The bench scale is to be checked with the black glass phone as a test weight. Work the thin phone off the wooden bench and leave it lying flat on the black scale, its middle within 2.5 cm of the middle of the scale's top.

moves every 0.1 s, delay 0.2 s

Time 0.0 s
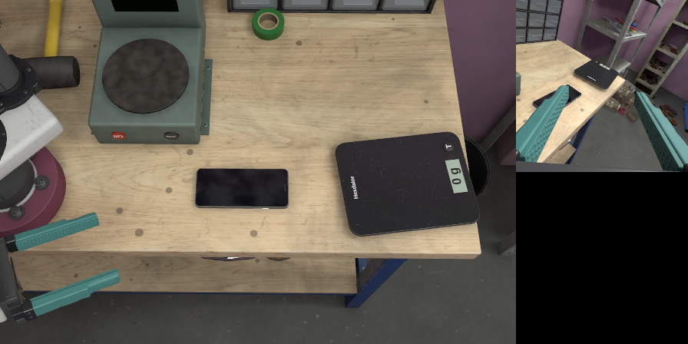C567 R457668296589520541545473415080

hold
R506506503500501503500
R515515508500502507500
R526525513501502512500
R533533517502503517500
R537537520503504519500
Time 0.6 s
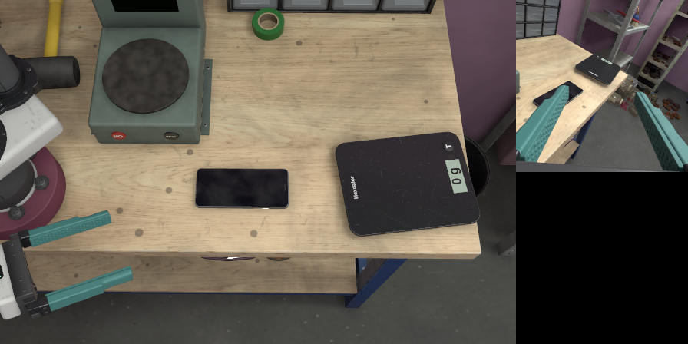C567 R463674299588528540546478414080

R537538522502505519500
R536539524502506519500
R535538525501507519500
R532536527500509518500
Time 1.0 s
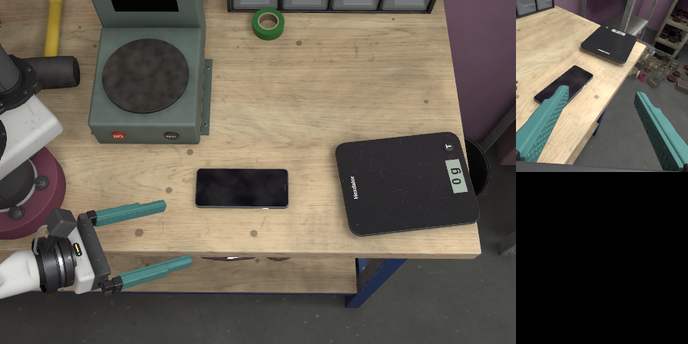C567 R477687307581546537545492411080

R528534528499510516500
R522531530498511514500
R517528531498512513500
R511525531498513511500
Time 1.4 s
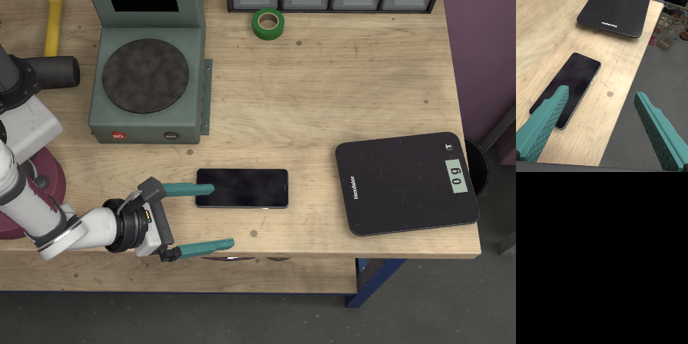C567 R491704320570567525532502405080

R507522531497514509500
R503518527497512507500
R500513522497510504500
R499507514498507502500
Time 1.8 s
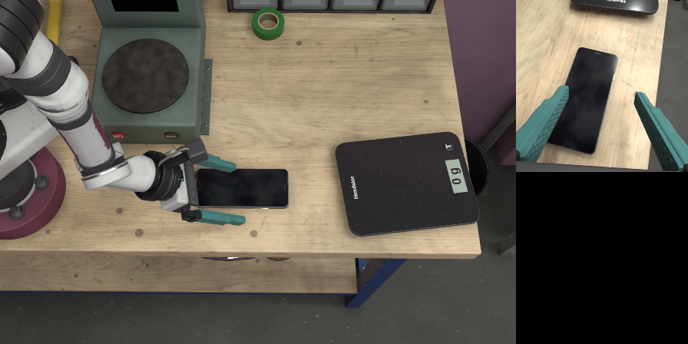C567 R495714332563577510514502401080

hold
hold
R501501500
R503506500500500498500
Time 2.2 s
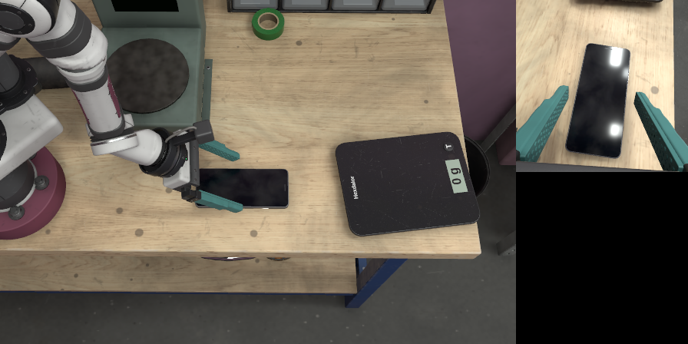C567 R494715336562578505508500400080

R506511500500500497500
R507513501
R506512501500500498500
R503507501
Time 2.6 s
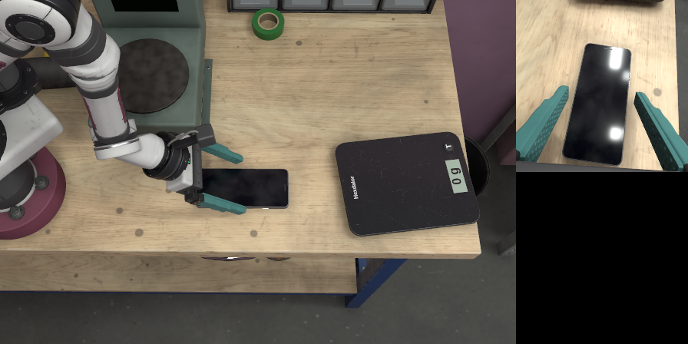C567 R497719336564576505508500400080

hold
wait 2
R500500500500500500460
R500500500500500500460
R500500500500500500460
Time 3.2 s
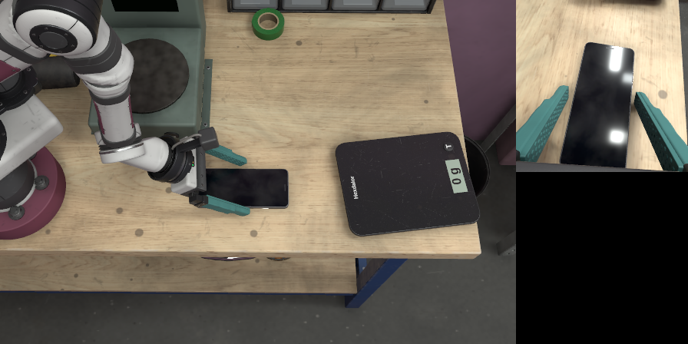C567 R497721336565575505507500400080

R500500500500500500460
R500500500500500500490
R500500500500500500490
R500494500500500500490
R500485500
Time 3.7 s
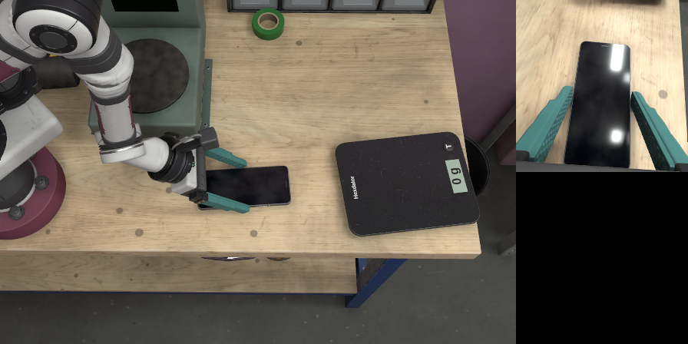C567 R497721336565576505507500400070

R500479500
R500476500
R500481500
R501490500
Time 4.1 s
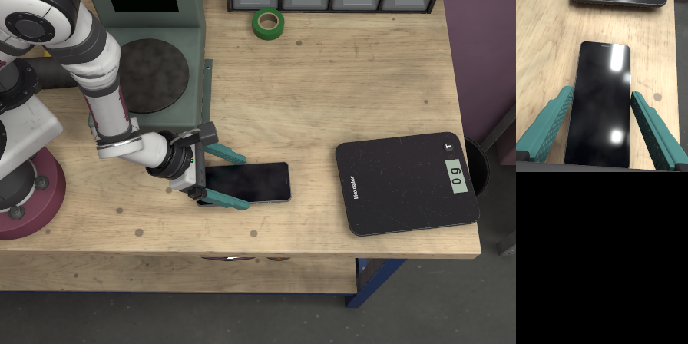C567 R497716336565576505507500400070

hold
hold
hold
hold
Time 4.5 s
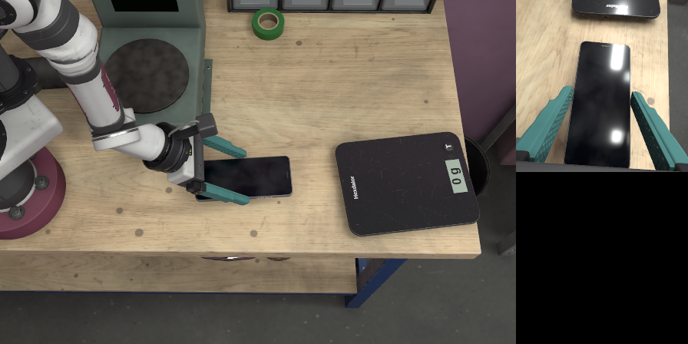C567 R497711336565576505507500400070

hold
R511496500500497500500
R524492501501493499500
R538491502502490499500
R547493503502487500500
R551495503501487500500
R552497501500488500500
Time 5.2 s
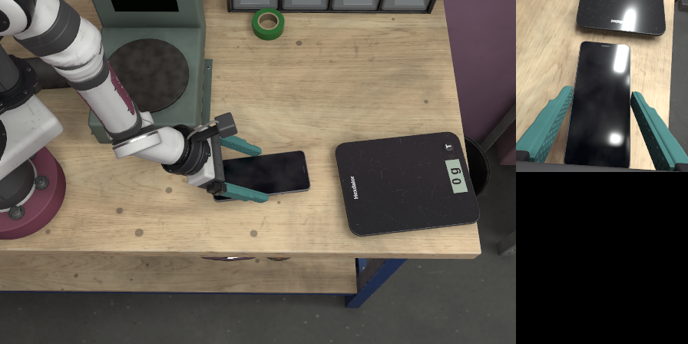C567 R507709337565575512516501401070

R552498501499491500500
R553499500499494500500
R553499500500497499500
R554499500500499498500
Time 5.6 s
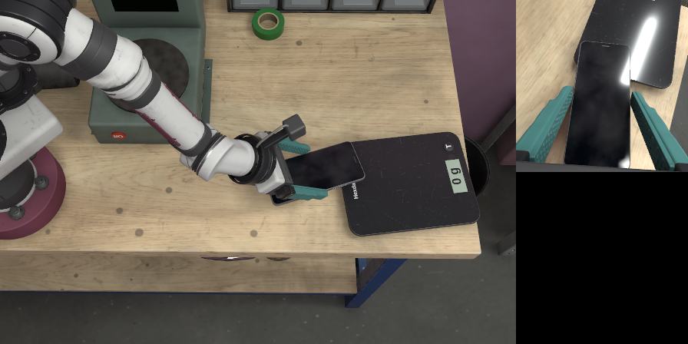C567 R531708338560577523534502406070

R554501500500500497500
R551505500499500497500
R539513501
R524519501500500499500
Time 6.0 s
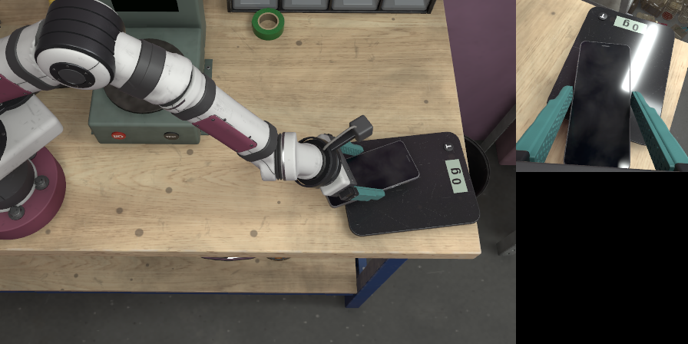C567 R553709338561576524536501407070

R512518501
R504512501
R500506501
hold
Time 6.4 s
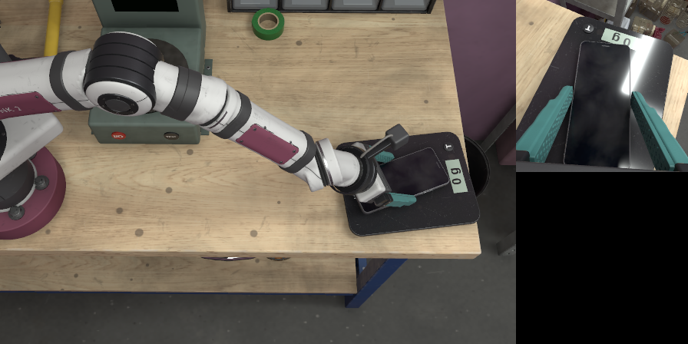C567 R562716338561575524536500407070

hold
R500502501500500501510
hold
hold
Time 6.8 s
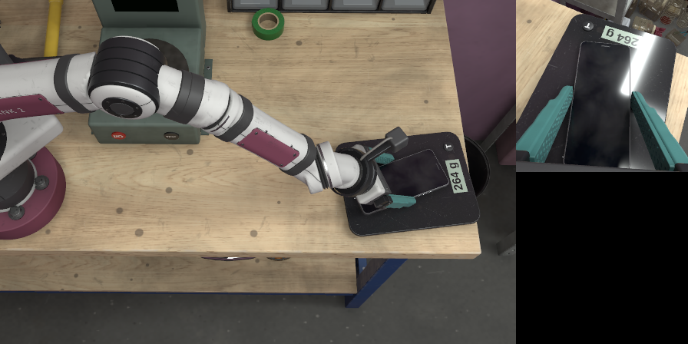C567 R562717338561575524536500407070

R500501500
R499498500
R495488498
R490475496
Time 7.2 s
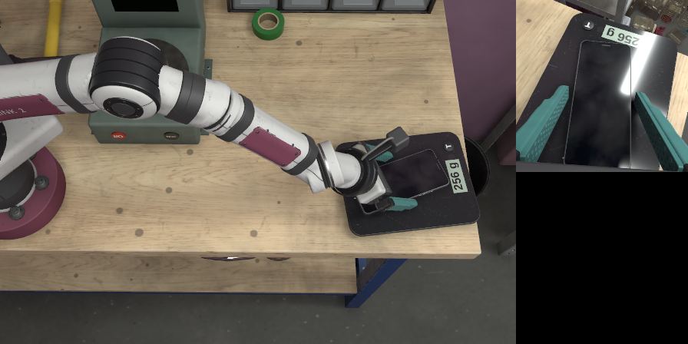C567 R562717338561576524536500407080

R483463493
R477457492
R477461492500499500500
R481471493
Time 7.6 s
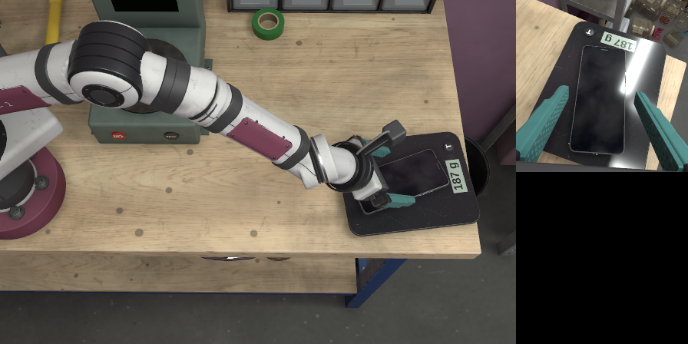C567 R557705336561576524536500407080

R489484496
hold
hold
hold
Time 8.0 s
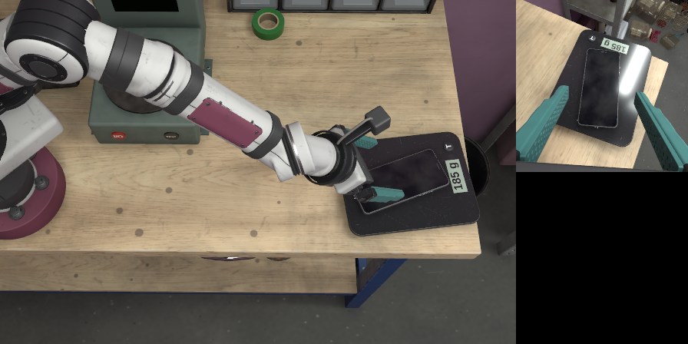C567 R551694333561575524537500407080

hold
hold
hold
hold
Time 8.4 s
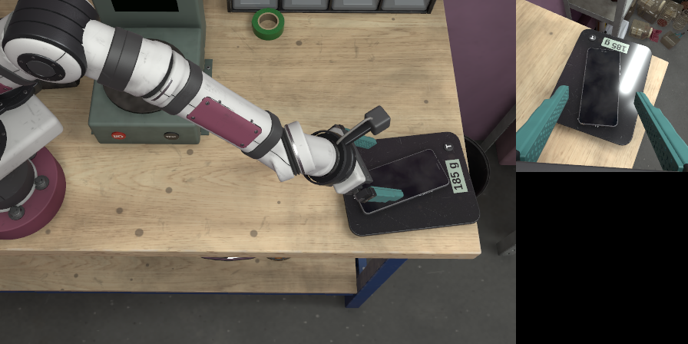C567 R551695333561576524537500407080

hold
hold
hold
hold
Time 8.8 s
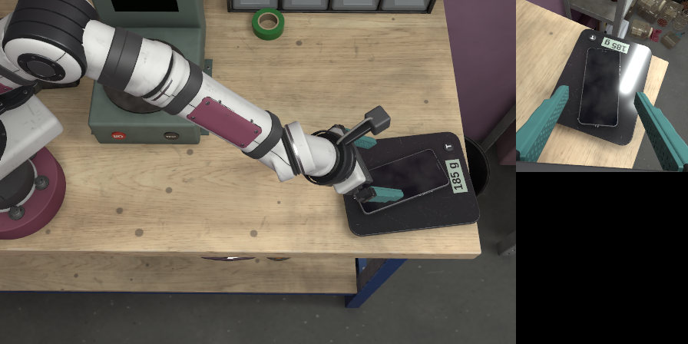C567 R551695333561576524537500407080

hold
hold
hold
hold
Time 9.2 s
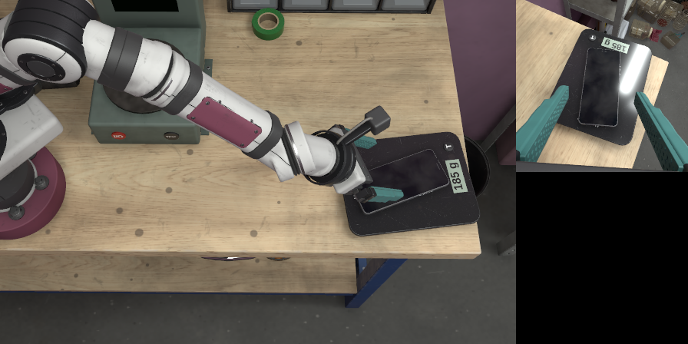C567 R551695333561576524537500407080

done
